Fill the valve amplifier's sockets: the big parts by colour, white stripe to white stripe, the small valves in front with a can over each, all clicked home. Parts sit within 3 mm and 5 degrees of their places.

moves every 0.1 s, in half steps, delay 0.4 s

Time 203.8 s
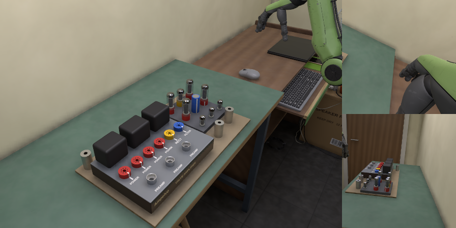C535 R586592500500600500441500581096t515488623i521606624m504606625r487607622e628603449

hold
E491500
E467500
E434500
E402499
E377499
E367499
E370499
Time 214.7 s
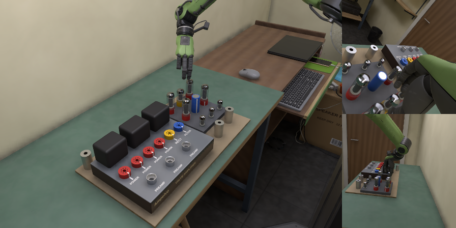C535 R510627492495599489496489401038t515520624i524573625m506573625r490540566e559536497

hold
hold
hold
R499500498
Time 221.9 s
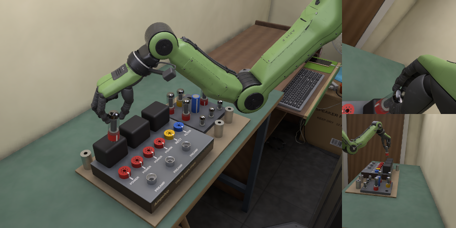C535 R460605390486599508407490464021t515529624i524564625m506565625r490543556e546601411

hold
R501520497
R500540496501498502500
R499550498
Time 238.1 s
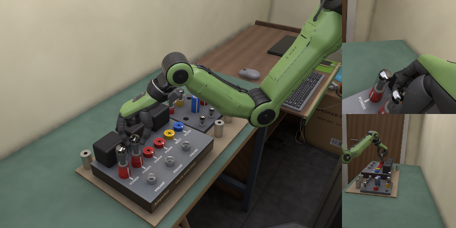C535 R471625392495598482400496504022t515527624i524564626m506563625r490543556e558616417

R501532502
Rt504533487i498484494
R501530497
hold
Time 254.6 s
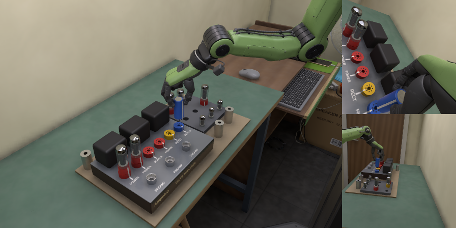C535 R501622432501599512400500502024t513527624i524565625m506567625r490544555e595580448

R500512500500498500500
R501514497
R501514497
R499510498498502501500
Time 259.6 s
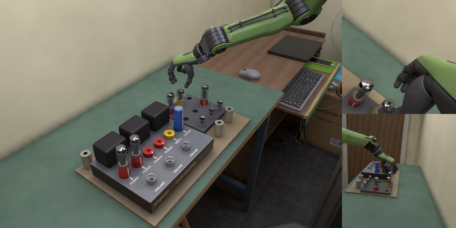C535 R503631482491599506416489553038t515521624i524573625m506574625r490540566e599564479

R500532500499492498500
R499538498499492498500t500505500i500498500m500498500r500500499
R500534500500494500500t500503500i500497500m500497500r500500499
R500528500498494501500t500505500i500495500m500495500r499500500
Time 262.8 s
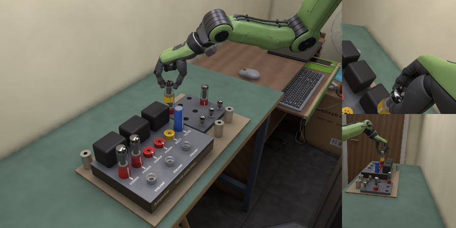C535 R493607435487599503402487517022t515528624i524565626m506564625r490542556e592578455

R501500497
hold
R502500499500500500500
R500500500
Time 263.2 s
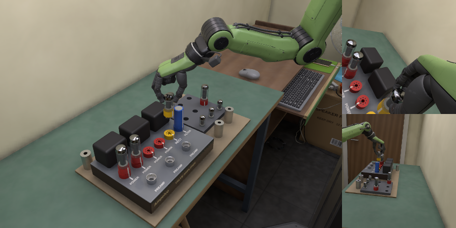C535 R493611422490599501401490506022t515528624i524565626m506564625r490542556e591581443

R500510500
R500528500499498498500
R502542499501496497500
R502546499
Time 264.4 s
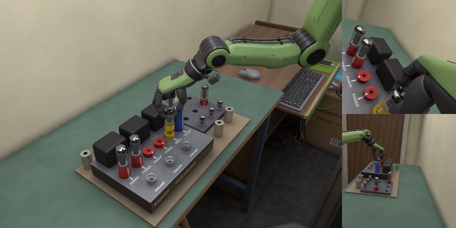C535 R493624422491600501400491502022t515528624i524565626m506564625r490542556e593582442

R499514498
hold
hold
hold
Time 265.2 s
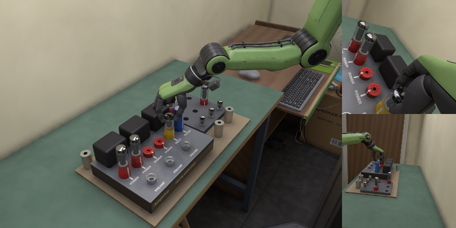C535 R493628422490599500401490501022t515528624i524565626m506564625r490542556e594582441

R503538501m499485494
R501536502
hold
R502536499
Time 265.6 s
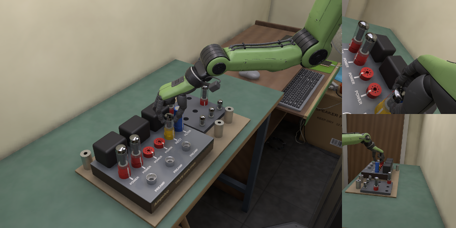C535 R493629422489599500401489501020t515529624i525564625m506563624r490543556e594582441

hold
R502532499
R500522500
R500510500500502496500
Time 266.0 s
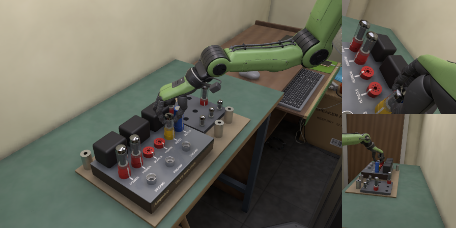C535 R494629422488599500401488500019t513530623i525563625m505564624r490543556e594582441

R502502499
R502498499499502498500t504524491i497488496m501488495
Rt501509498i499496499m500496499
R502500499t500499500i500501500m500501500
Rt500498500i500502500m499502500
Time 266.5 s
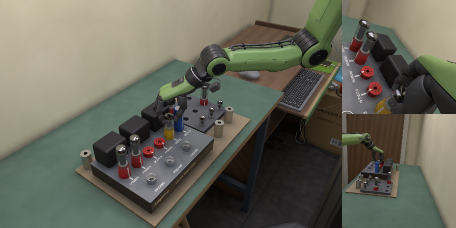C535 R494629422490599501401490500019t514530623i525563625m505564624r490543556e594582441

Rt500497500i500503500m500502500
Rt500496500i500503500m500503500
R500496500t501493501i499507500m501507500r500498504
R500478500m502507500r500497506
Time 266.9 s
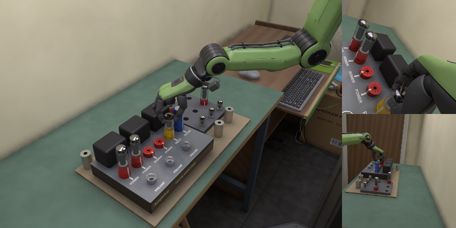C535 R494628422490600500400490501022t513529623i525565625m505566625r490543556e594582441

R503458503501504502500i499504500m501504500r500497507
R519446523496508508500t501498500i499501500r500499506
R538444545493512515500m500499500
R557454566494512517500
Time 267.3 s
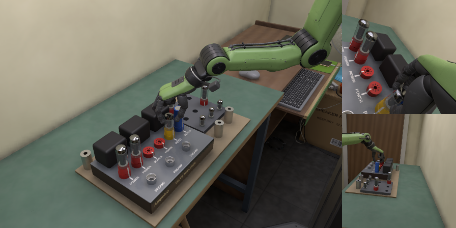C535 R494628422490600500400490501030t513525624i525569625m505570625r490543557e594582441

R563468577493508515500r500500501
R558478576494504513500
R548482572493500509500
R536482563494496507500
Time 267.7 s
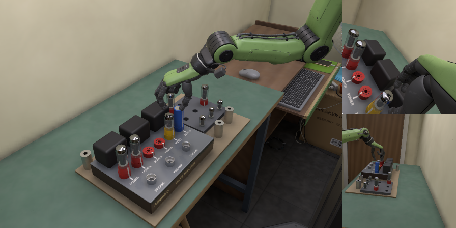C535 R498618427485599499401485507038t515521624i524573625m506574625r490540565e600580449

R526482559493492503500
R518480553492488501500
R508480550492486496500
R498478546493484494500
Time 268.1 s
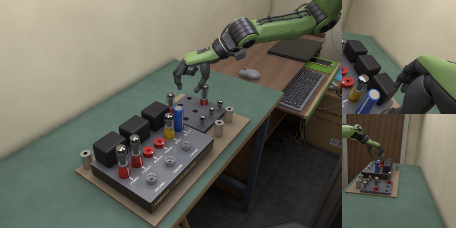C535 R510612443475597495404476511038t515520624i524573625m506573625r490540566e612566476

R488476541492484490500
R475472537491482488500
R466468534491482488500
R454462532493480486500
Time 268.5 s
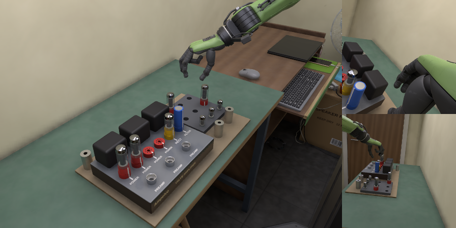C535 R514608454475596487403476504038t515520624i524573625m506573625r490540566e608542498

R447456530494480483500
R443450525494480483500
R444446523494482485500
R452448520495484487500
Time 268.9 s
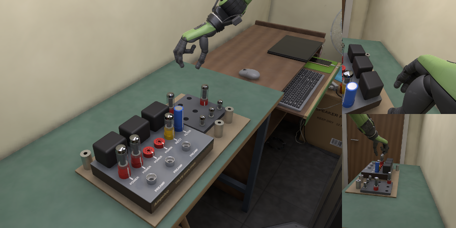C535 R509602462485596478402483493038t515520624i524573625m506573625r490540566e590516507

R465456515496488489500
R482474509
hold
R500498500502500499500
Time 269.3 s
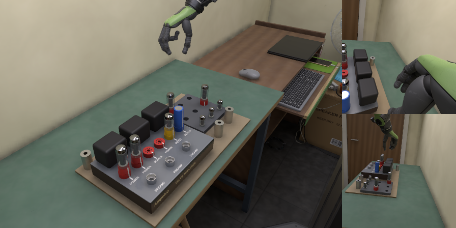C535 R498592468500596472402494479038t515520624i524573625m506573625r490540566e570495503

hold
R499500498500500500500
hold
hold
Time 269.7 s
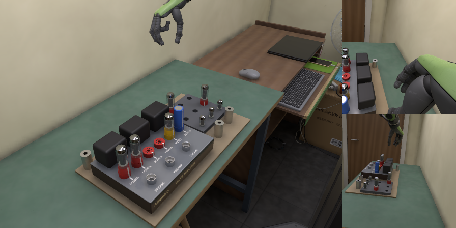C535 R494586470507595471404499473038t515520624i524573625m506573625r490540566e564489500

R500504500
R500514500e500516500
R500526500e500526500
R500538500e500536500
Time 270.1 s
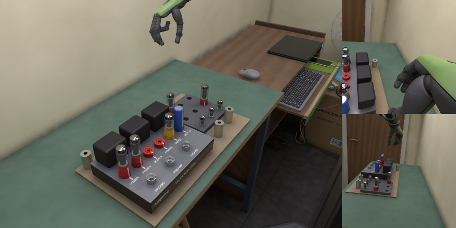C535 R494586470507595471404499473038t515520624i524573625m506573625r490540566e563489500

R500546500e500542500
R500554500e500546500
R499554498e500546500
R497552499e500544500
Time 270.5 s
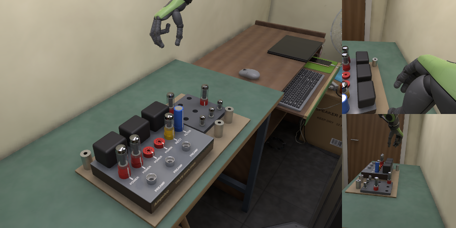C535 R494589470507595471404499474038t515520624i524573625m506573625r490540566e564492500

R497552499e500544500
R496550500e500544500
R495548498e500544500
R495546498e500544500
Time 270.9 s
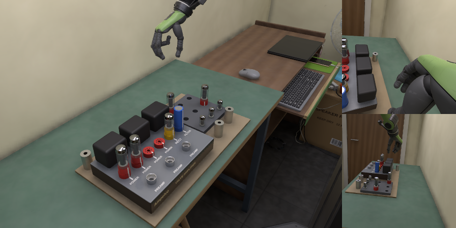C535 R494599470507596472403500474038t515520624i524573625m506573625r490540566e564502500

R496550500e500544500
R497550499e500544500
R497550499e500546500
R496550500e500544500
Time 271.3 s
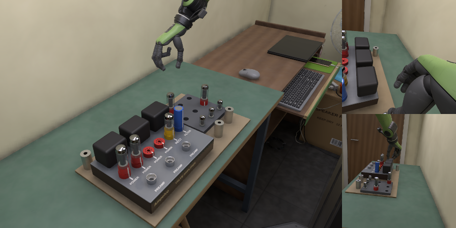C535 R494609470507596472403500474038t515520624i524573625m506573625r490540566e564512500

R496550500e500544500
R496550500e500544500
R495548498e500544500
R495548498e500544500
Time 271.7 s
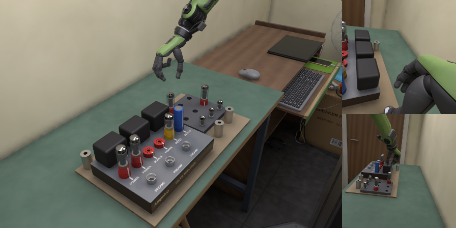C535 R494619470507596472403500474038t515520624i524573625m506573625r490540566e564522500

R497544499e500544500
R497534499e500540500
R497522499e500528500
hold
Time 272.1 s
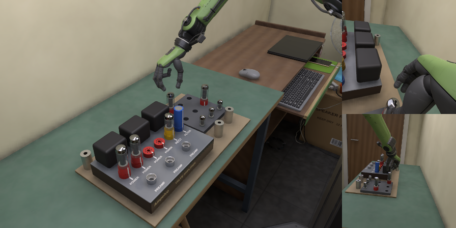C535 R494629470507596472403500474038t515520624i524573625m506573625r490540566e564532500

R500502500
hold
hold
hold
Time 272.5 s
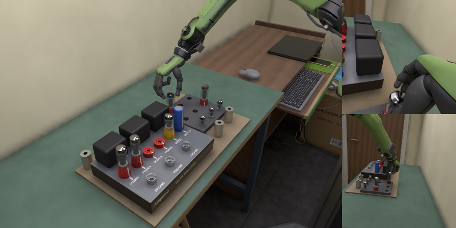C535 R494637470507595471404499473038t515520624i524573625m506573625r490540566e563540500

R502506499503504501500t500504500i500496500m500496500
R504510499504508500500
R503508497i500496500m500496500
Rt500503500i500496500m500496500
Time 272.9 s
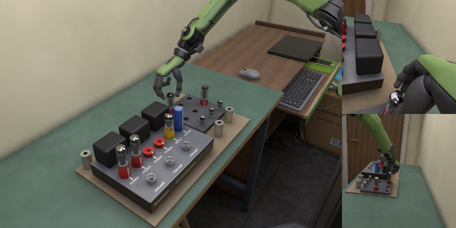C535 R494637470507595471404499473038t515520624i524573625m506573625r490540566e563541500

R500502500t500503500i500496500m501496500
Rt500503500i500496500m501496500
Rt500503500i500495500m500496500
Rt500499500i500495500m500498500
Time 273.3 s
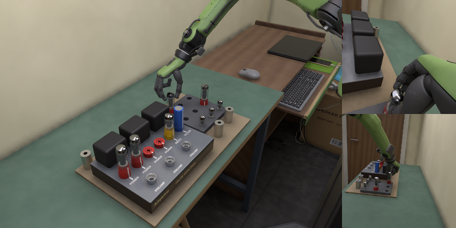C535 R494639470506596473403499477030t515524624i524569625m506569625r490540566e563541500

Rt500501500i500499500m500499500
Rt500508498i499498499m500498499r500500499
Rt501515496i499496498m500495497r500500497
Rt501513497m499495498
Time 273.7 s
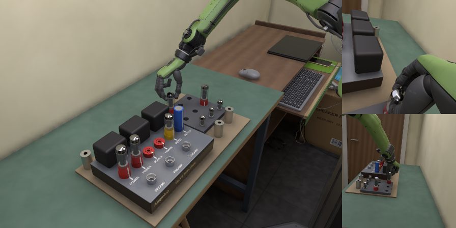C535 R494639470506596473403499477024t515526624i524565626m506565625r490540566e563541500

Rt501512497i499494498m499494498r500500497
Rr500500497
Rt501512497
Rm500494498r500500497
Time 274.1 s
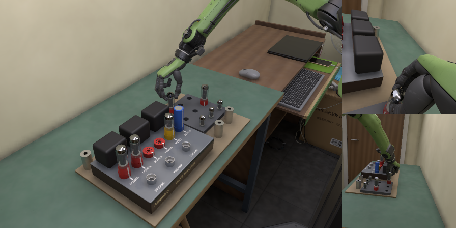C535 R494639470506596473403500477022t515527624i524564625m507565625r490540564e563541500

Rt501513497r500501497
Rm500493498
R500494500t501514497i499493499r500501498e500492500
R500482500i499493498r500501498e500482500
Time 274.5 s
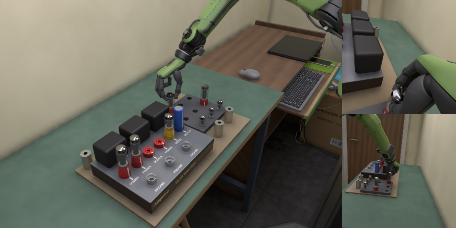C535 R494639470506596473403500477022t515528624i523564625m506564625r490540561e563541500

R500470500t501514496e500470500
R502460499r500501499e500462500
R502450499t501515496r500502499e500456500
R502442499m500492497e500452500
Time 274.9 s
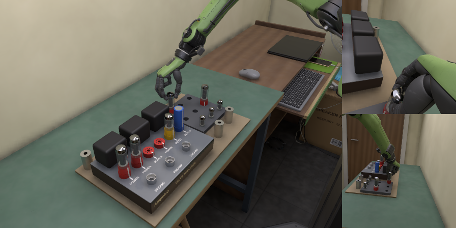C535 R494638470506596473403500477022t515528624i523564625m506564625r490541557e563541500

R502444499i499492498e500454500
R504450499t501516496e500456500
R504450499e500456500
R504450500e500456500
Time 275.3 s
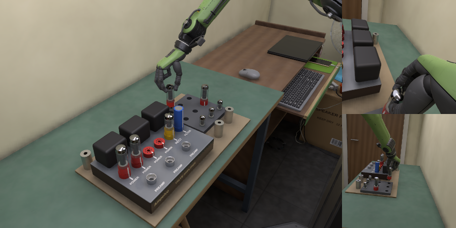C535 R494629470506596472403499477022t515528624i523564625m506564625r490543556e563533500

R504450500e500456500
R504450500e500456500
R504452500e500456500
R504452500e500456500
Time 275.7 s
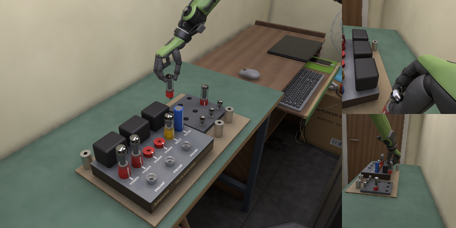C535 R493618470506596472403499476022t515528624i524564625m506564625r490544555e563522500

R504448499e500454500
R504448499e500454500
R504450500e500456500
R504454500e500456500
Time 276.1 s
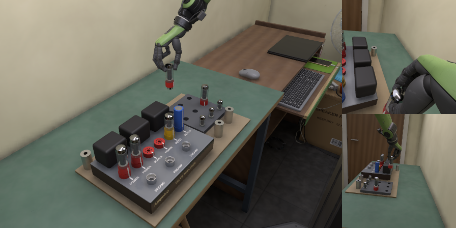C535 R493608470506596472403499476022t515528624i524564625m506564625r490544555e563512500

R504460500e500456500
R504470499e500466500
R502486499e500484500
hold
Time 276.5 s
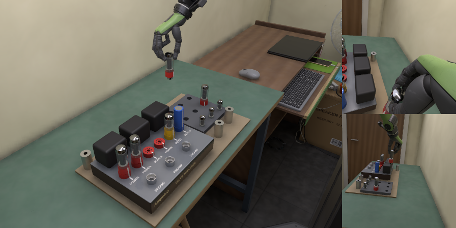C535 R493598470506596472403499476022t515528624i524564625m506564625r490544555e563502500

hold
hold
hold
R503500497501502502500
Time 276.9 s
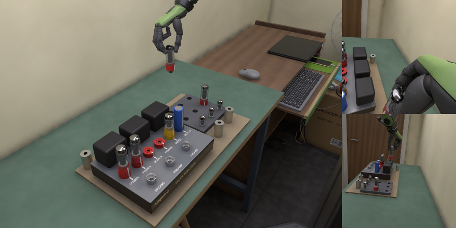C535 R494593470506596473403499477022t515528624i524564625m506564625r490544555e564495500

R515514488498510507500
R531528480497520514500
R540534475496526518500
R542532469498528518500
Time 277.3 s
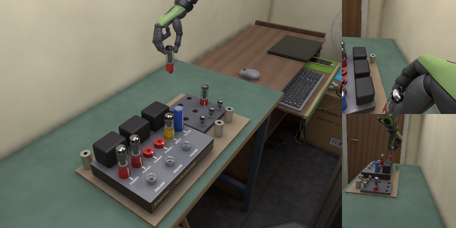C535 R494594470506596473403499477022t515528624i524564625m506564625r490544555e564496500

R536528465497528516500
R529522464497528516500t500516496
R522518462497528516500
R515514460499528515500
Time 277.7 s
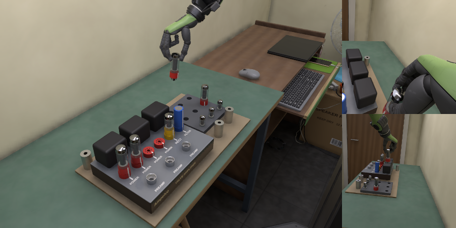C535 R500599466492595471401489492022t515528624i524564625m506564625r490544555e574505505

R505510457500526511500
R495508453499524509500
R485506448500522506500
R472504442501520502500
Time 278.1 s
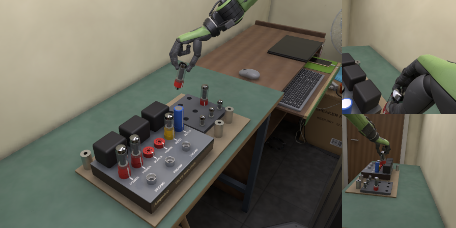C535 R505604458475593473403478513022t514528624i524564625m506564625r490544555e593528506

R460500434499518498500
R452498428498514494500
R443496423497508491500
R437494417498504488500
